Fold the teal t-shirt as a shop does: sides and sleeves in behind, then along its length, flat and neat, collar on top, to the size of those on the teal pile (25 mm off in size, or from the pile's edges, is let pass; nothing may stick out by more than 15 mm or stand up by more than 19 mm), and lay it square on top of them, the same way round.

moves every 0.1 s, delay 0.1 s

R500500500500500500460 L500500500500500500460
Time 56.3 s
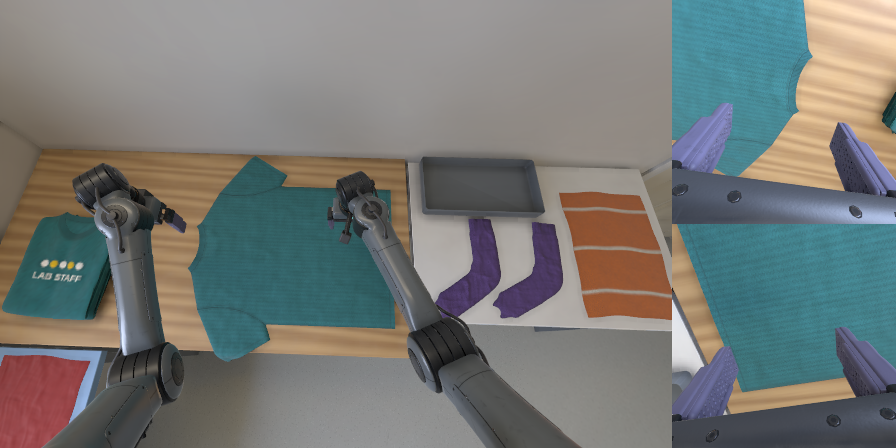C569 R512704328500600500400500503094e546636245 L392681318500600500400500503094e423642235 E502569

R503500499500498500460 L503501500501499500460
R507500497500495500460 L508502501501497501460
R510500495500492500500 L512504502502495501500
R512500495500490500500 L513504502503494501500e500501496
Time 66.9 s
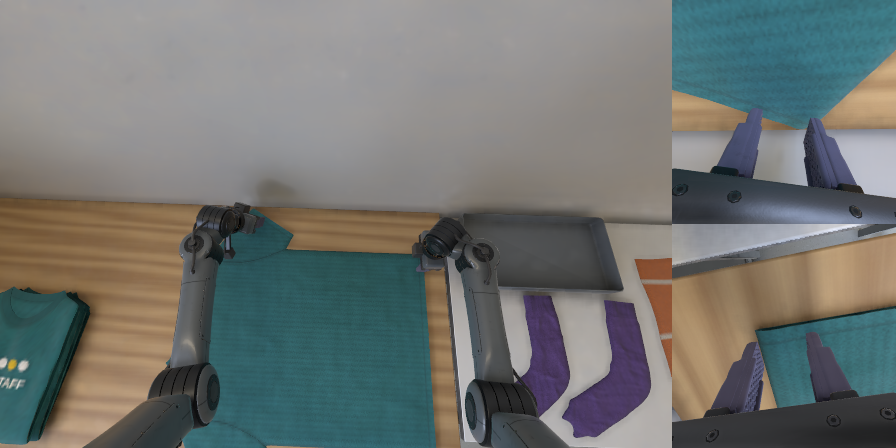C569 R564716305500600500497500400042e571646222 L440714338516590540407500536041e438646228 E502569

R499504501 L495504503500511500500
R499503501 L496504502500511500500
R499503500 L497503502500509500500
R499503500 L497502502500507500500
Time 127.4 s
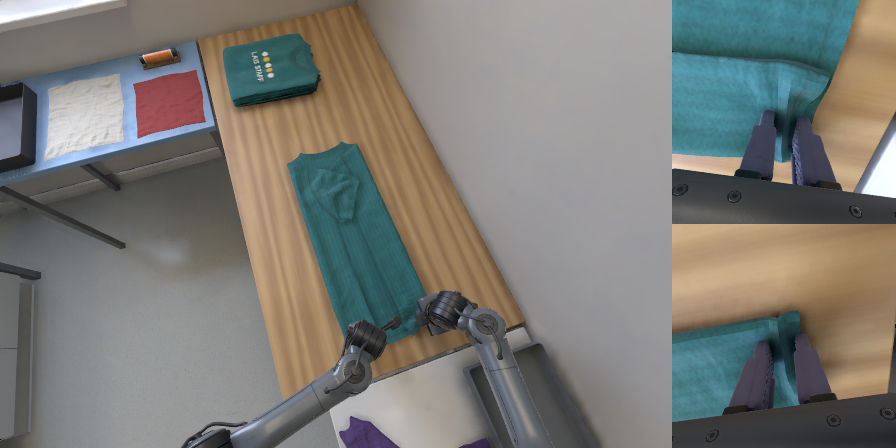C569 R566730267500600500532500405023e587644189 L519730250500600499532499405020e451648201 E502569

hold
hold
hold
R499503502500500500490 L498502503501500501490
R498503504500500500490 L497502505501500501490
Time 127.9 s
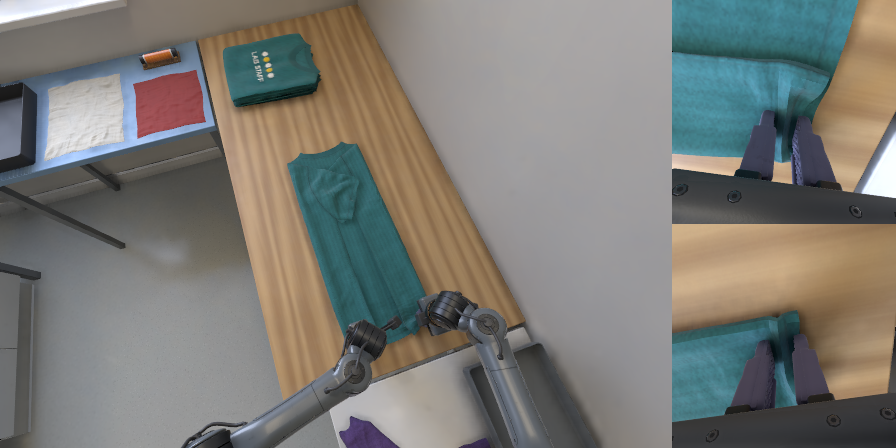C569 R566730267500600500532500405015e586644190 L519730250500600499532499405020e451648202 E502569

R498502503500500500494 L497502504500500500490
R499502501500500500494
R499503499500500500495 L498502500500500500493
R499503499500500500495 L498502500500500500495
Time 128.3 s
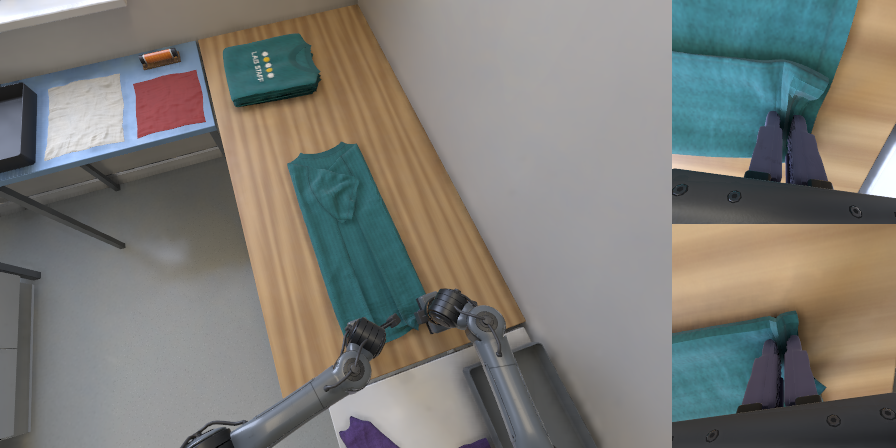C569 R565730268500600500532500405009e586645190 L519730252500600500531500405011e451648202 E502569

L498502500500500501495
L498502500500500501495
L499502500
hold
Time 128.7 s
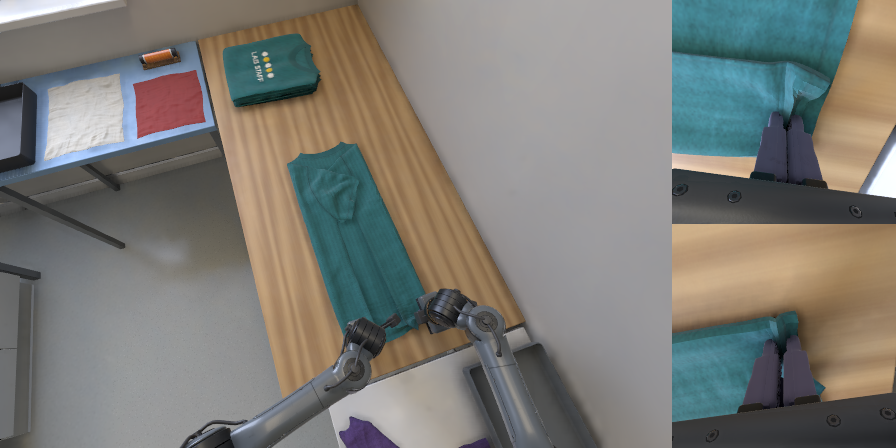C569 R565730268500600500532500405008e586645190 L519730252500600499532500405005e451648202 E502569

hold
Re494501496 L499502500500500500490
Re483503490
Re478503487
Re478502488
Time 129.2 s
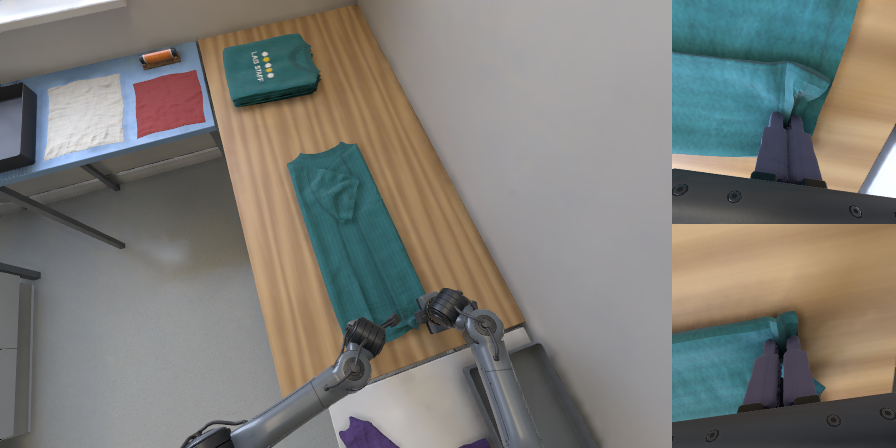C569 R565730268500600500532500405008e579646187 L519730252500600499532499405005e451648202 E502569

Re480501490
Re481501491
Re481501492
Re482500494
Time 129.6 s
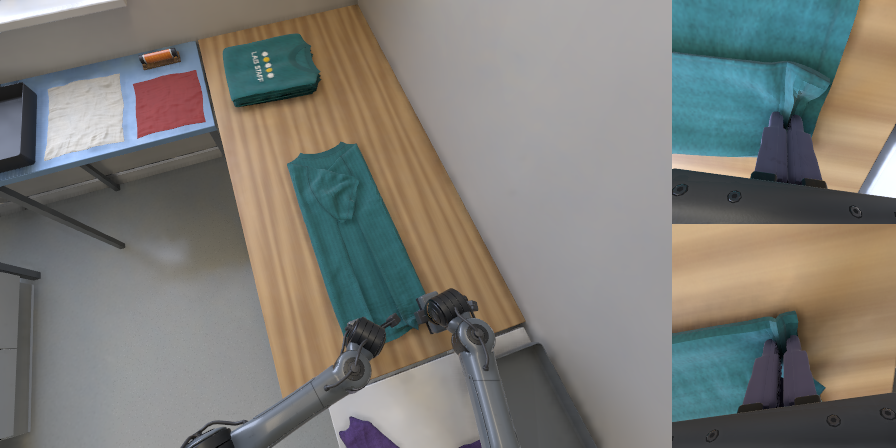C569 R565730268500600500532500405008e570646183 L519730252500600499532499405005e451648202 E502569

R499501500e485500496 L498501500
R499497502e491500498 L498496502
R498492504 L498491505
R498487506 L498487507
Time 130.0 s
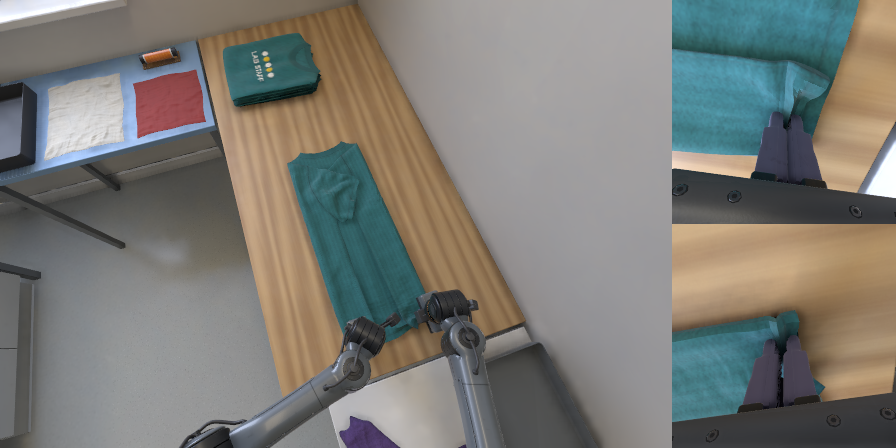C569 R565728269500600500532500405008e565646182 L518728252500600499532499405005e450648202 E502569

R498485507 L498485508501500500500
R497483508501501500500 L497484508502500501500
R496482508502501501500 L497482509502500501500
R496481509503500501500 L497480510503500501500
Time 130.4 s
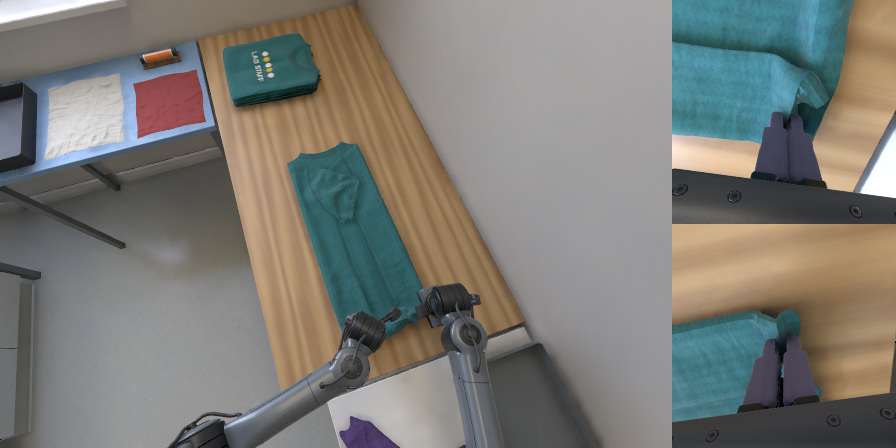C569 R564721272499600502531502405008e564646183 L517721256499600502532502405005e447649206 E502569

R496480511504500501500 L496480510503500501500
R496479511504500501500 L496479511504500501500
R496478512504500502500 L496478513504500502500
R495477513504500502500 L495477514504500502500
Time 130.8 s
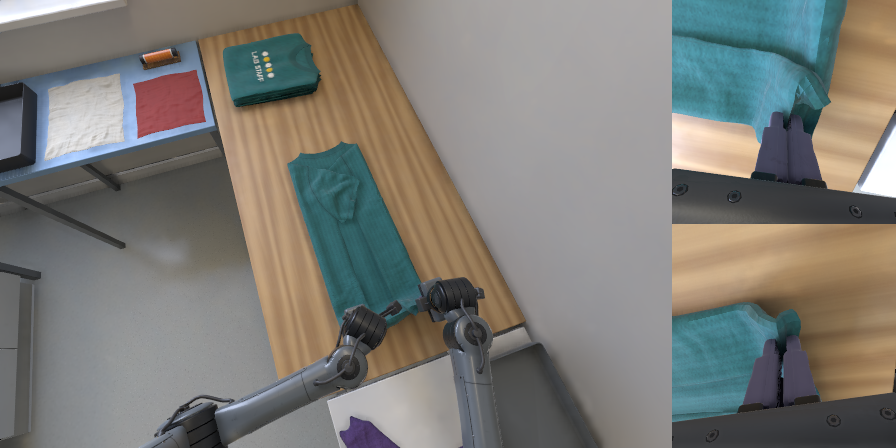C569 R562711277497600508531508405008e560646183 L515711261497600508531508405005e441649214 E502569

R495477515504500501500 L495477514504500501500
R495476515504500501500 L495477514504500501500
R495476515505500502500 L495477516504500502500
R494477516505500502500 L494477517505500502500
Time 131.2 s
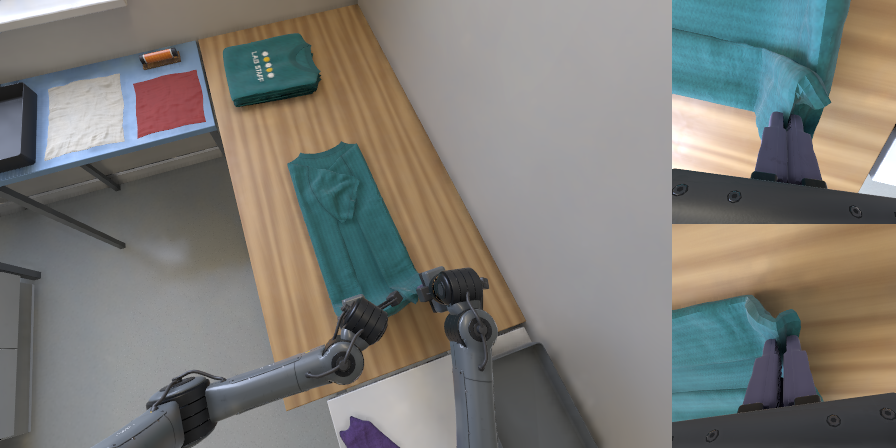C569 R560701283495599514531515406008e556647185 L513701268495599514531515406005e436647225 E502569

R494478517504500501500 L494477516505500502500e490494521
R494479518504500501500 L494479517504500502500e491494518
R494480517505500502500 L494480518504500501500e494494519
R494481517505500502500 L494481517505500501500e494493520
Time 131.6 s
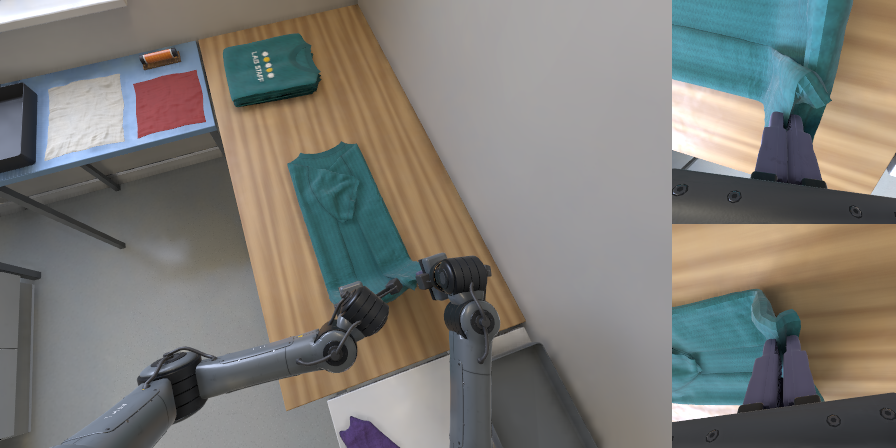C569 R557691291493598521531522407008e552647190 L511691275493598521531522407005e432644234 E502569

R494482517505500502500 L494482517505500502500
R494484518505500501500 L494484518505500502500
R495485518505500501500 L494485518504500502500
R494486516504500502500 L494486516504500502500
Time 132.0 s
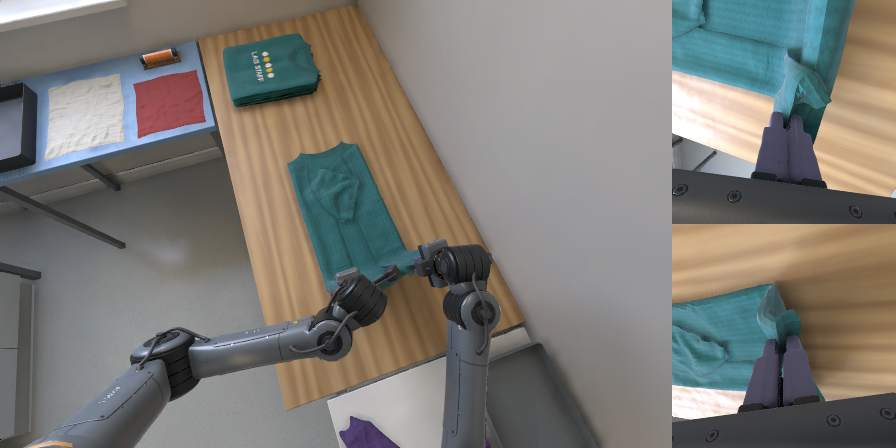C569 R554684299491596528530529409008e550648195 L508684283491596528530529409004e430641242 E502569

R494487516504500502500 L495488515504500501500
R495489515504500501500 L495489515504500501500
R496491513504500501500 L496490514504500501500
R496492512503500501500 L496492512503500501500
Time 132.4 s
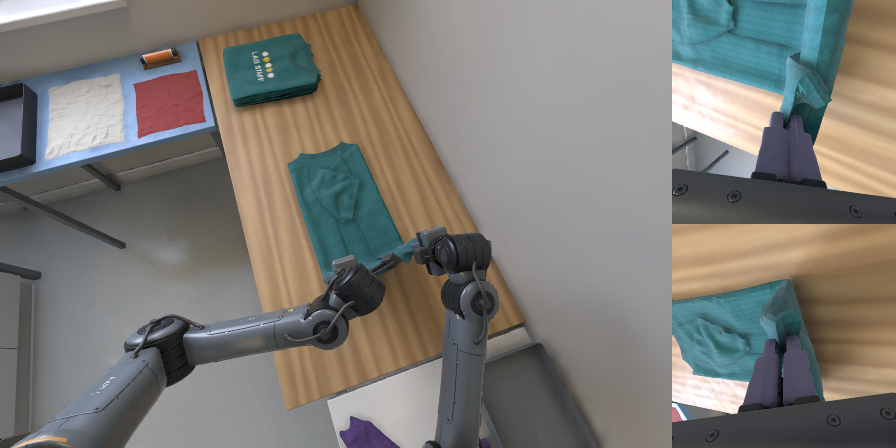C569 R552679304489594533530535411008e549648199 L506679289489594533530534411004e429639246 E502569

R496493510503500501500 L496493510503500501500
R498496506 L498496506
hold
hold
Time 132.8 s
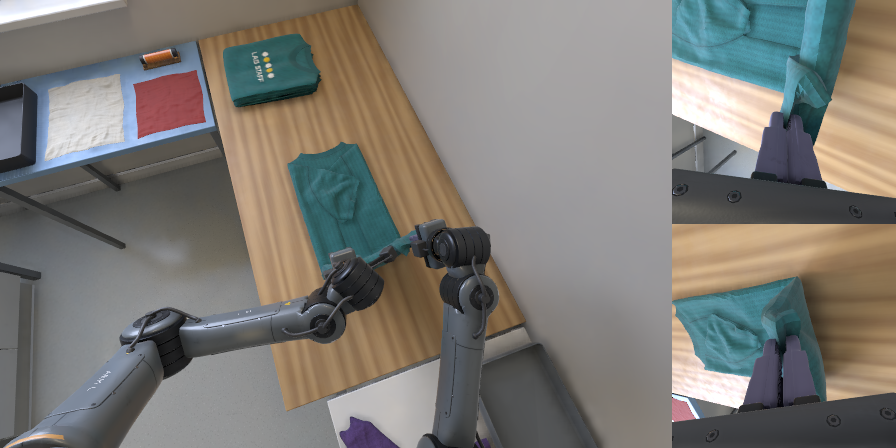C569 R551677308488593536529538412007e548648201 L505677292488593536529538412004e427637249 E502569

hold
hold
hold
hold
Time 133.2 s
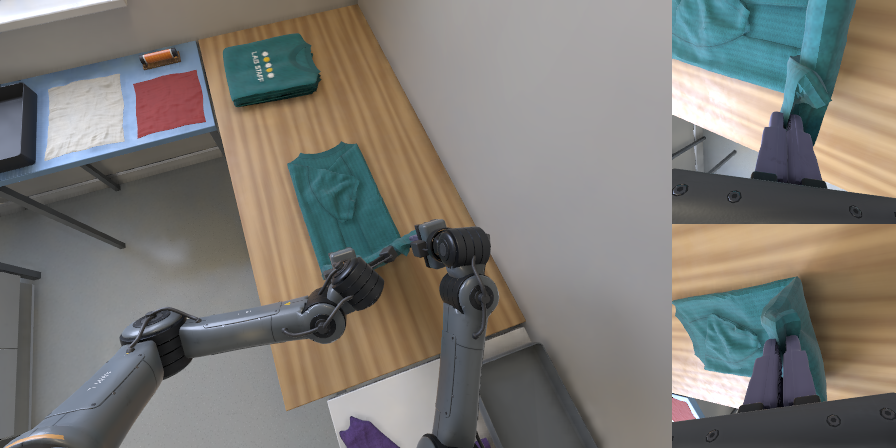C569 R551677308488593536529538412007e548648201 L505677292488593536529538412004e428637249 E502569

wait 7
Re507501498
hold
hold
hold
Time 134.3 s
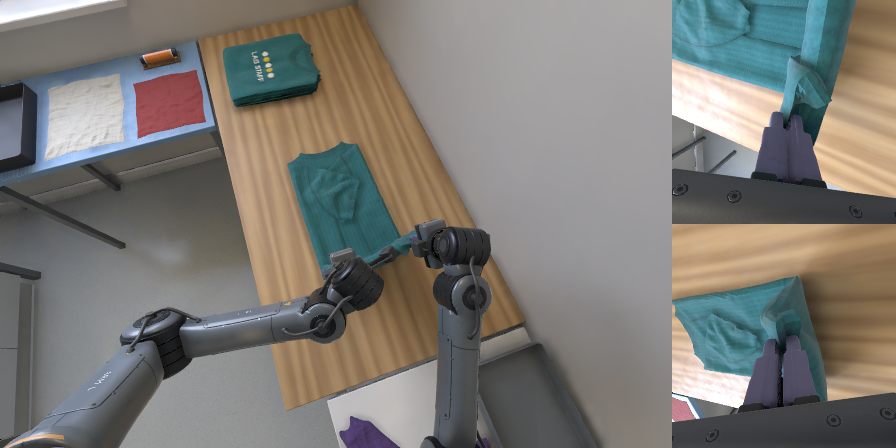C569 R551677308488593536529538412007e549648200 L505677292488593536529538412004e428637249 E502569

hold
hold
B503501500
B512505500
R500499502500500500500 B524509500
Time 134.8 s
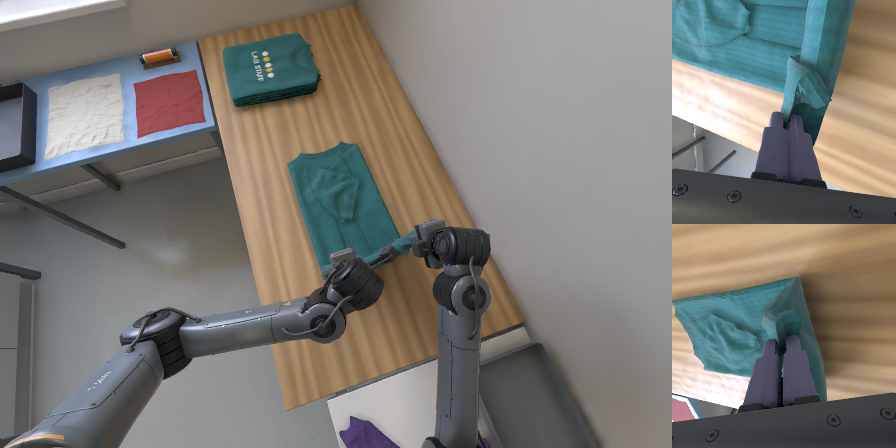C569 R551677307488593536529538412007e549648202 L505677292488593535529537412004e427637250 E502569

B535514500
R499499503 B545517500
B552520500
B556522500
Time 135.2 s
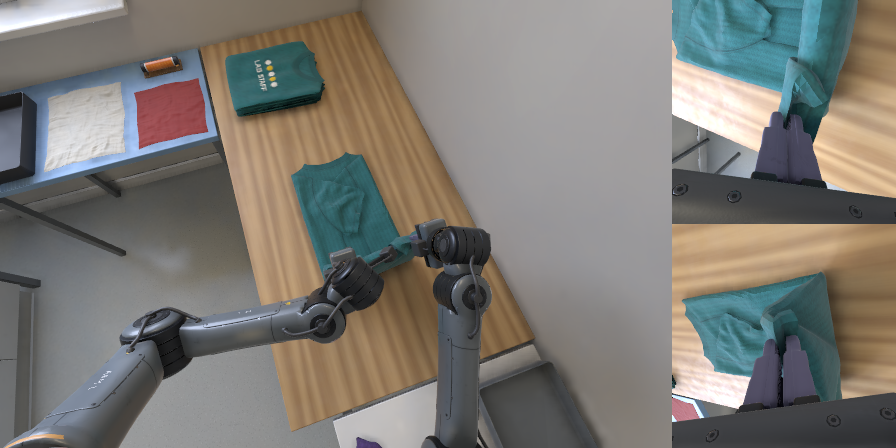C569 R551677308488593536529538412007e549648204 L505677292488593536529538412004e426637252 E502569

B557522500
B555521500
B550519500
B543517500
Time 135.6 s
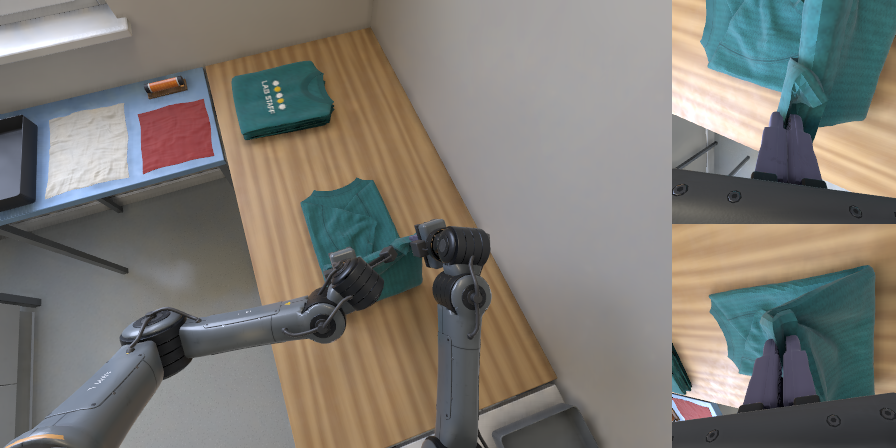C569 R551677308488593536529538412007e550648201 L505677292488593536529538412004e428637248 E502569

B533513501
B522509501
B510504500
hold
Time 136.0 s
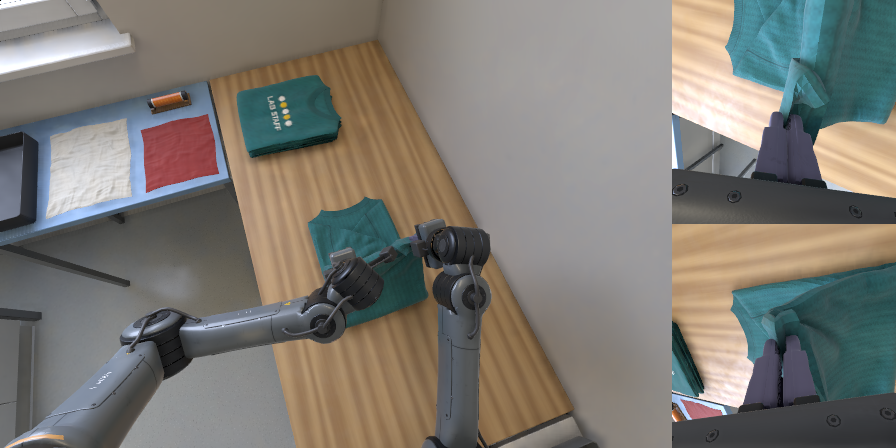C569 R551677308488593536529538412007e550648201 L505677292488593536529538412004e428637248 E502569

hold
hold
hold
hold
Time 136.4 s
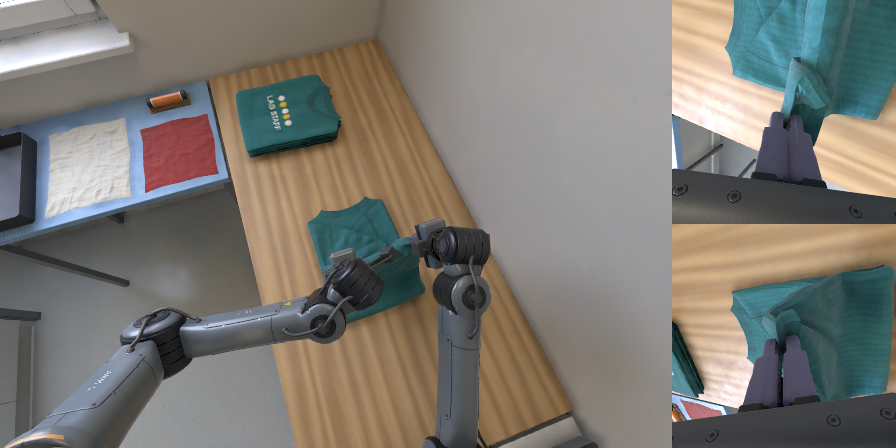C569 R551677308488593536529538412007e550648201 L505677292488593536529538412004e428637249 E502569

hold
hold
hold
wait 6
R498503504 L499503505
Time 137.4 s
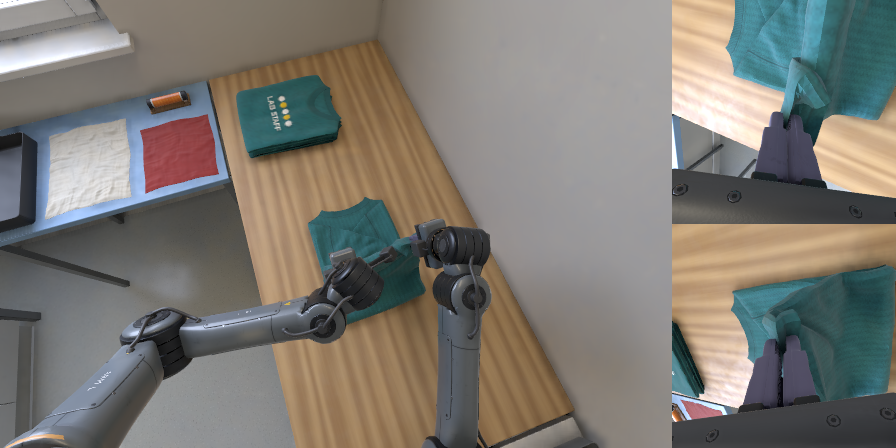C569 R551677308488593536529538412007e550648201 L505677292488593536529538412004e428637249 E502569

R497507509 L497506509
R496509512 L496509511
R495510513 L495510513
R495511514 L495511514
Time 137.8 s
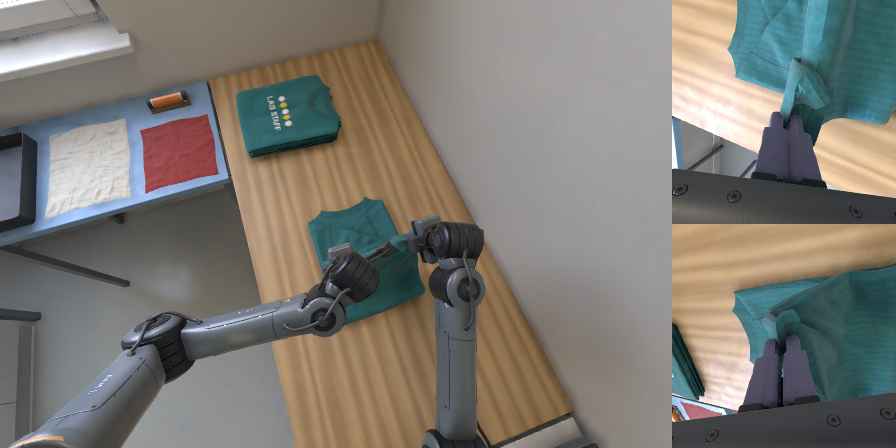C569 R549680312488593535529537412008e551648203 L503680296488593535529537412004e428638247 E502569

R495512515 L495512516
R494513516 L495513517
R494515517 L495514517
R494516518 L495516518
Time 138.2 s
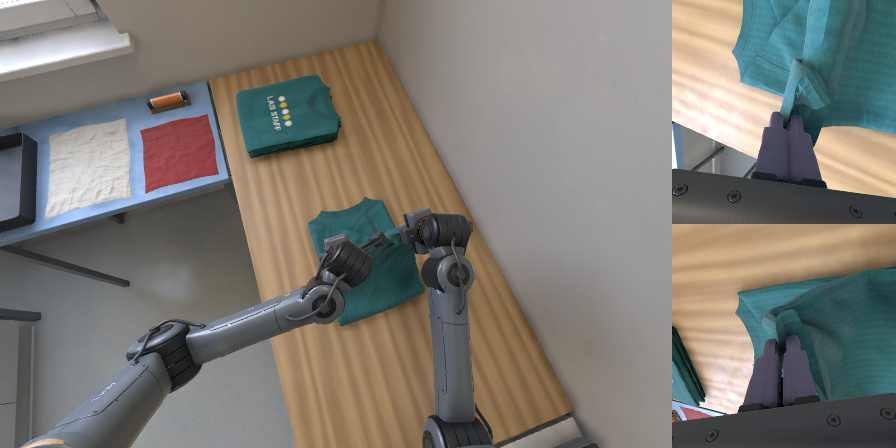C569 R547687320488593535529537412008e552648210 L501687304488593535529537412004e431641242 E502569

R494517518 L494517519
R494517518499500499500 L494518518499500499500
R494518518498500499500 L494519518498500499500
R494520518498500499500 L495519518498500499500
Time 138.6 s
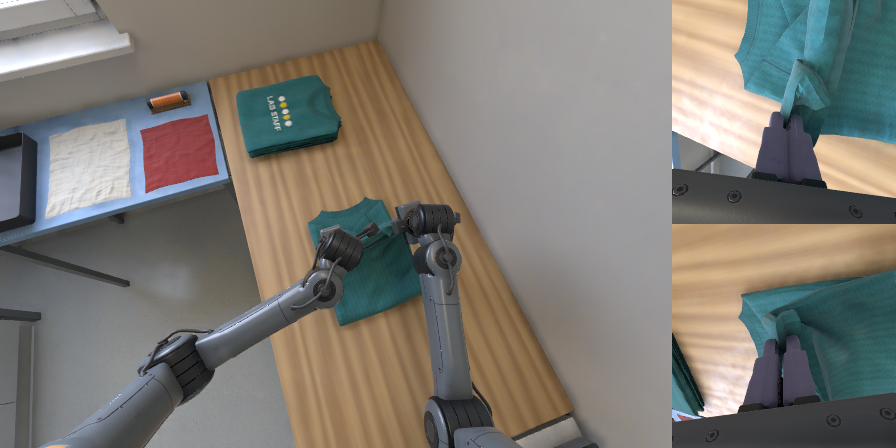C569 R544695328489594534530535411008e553647219 L498695312489594533530535411004e437643237 E502569

R494521518498500499500 L494519519498500499500
R494521517497500499500 L493520518498500499500
R495520517497500499500 L494521517498500499500
R495520516498500499500 L495521516498500499500
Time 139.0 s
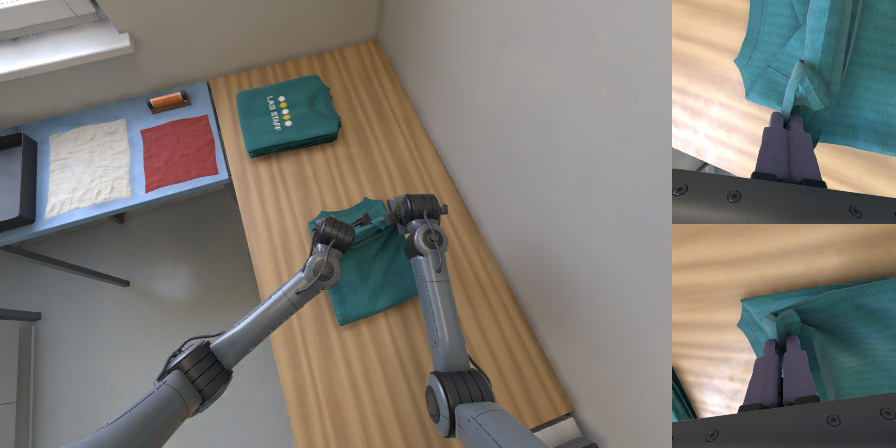C569 R541705335490595529530531410008e554644229 L495704320490595530530531410004e444644235 E502569

R495519516498500499500 L495520516498500499500
R494519516496500499500 L495519515497500499500
R494517516496500499500 L495518514496500499500
R495516515496500499500 L496517513496500499500
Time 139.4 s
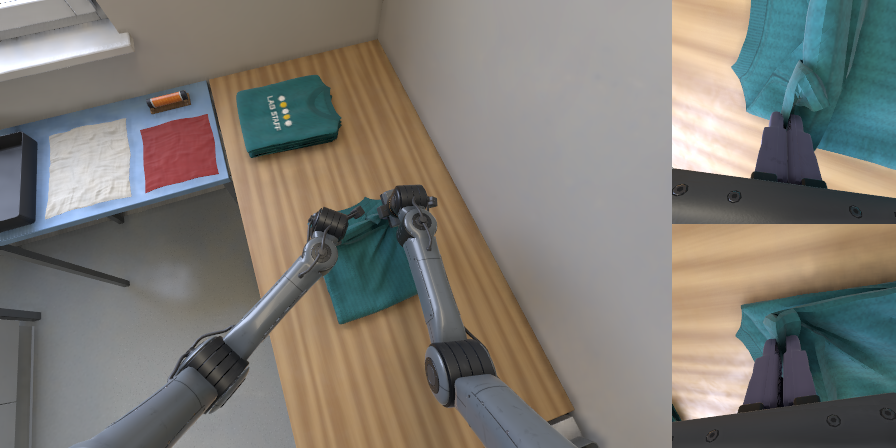C569 R539713342492597525531526408008e554639241 L493713327491596525531526409004e451642238 E502569

R496516512496500499500 L497516511496500498500
R497515510497500499500 L497516509496500498500
R497514508497500499500 L497515508497500499500
R497514506497500499500 L498513506497500499500
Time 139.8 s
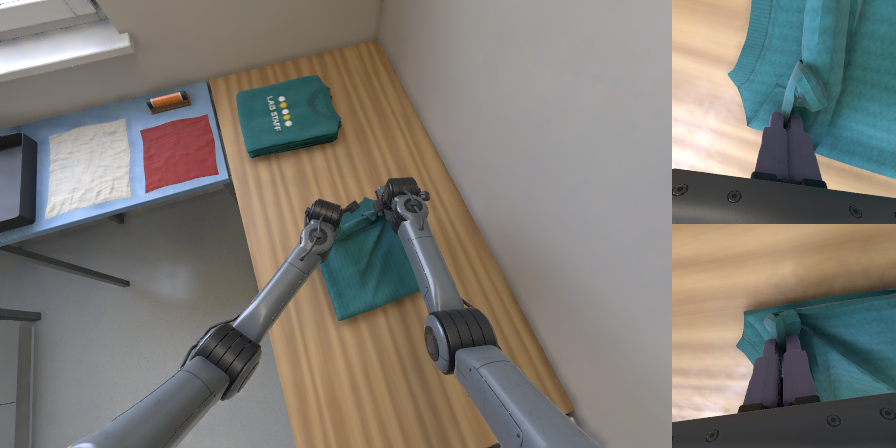C569 R538719347493598520531521407008e553634251 L492719330494598520531521407004e456640242 E502569

R498511505497500499500 L498511505497500499500
R499506502
L500502500
hold
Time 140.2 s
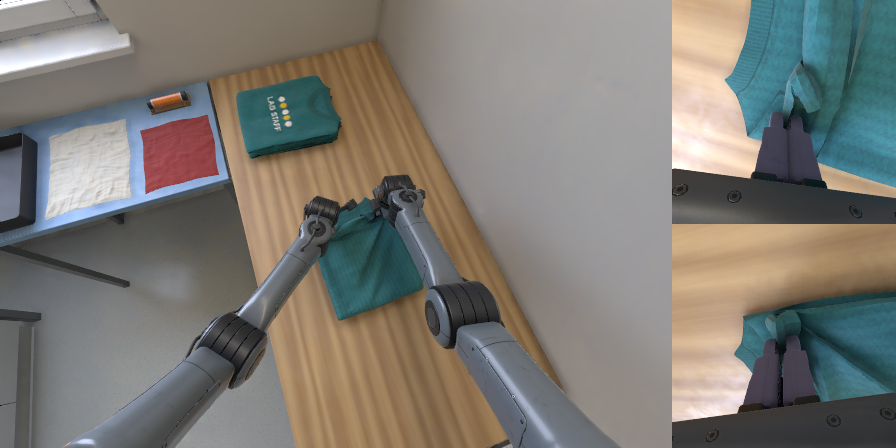C569 R537723348494598516531517407007e552626260 L492723332495598517531517407004e459637247 E502569

hold
L500499501
hold
hold
hold
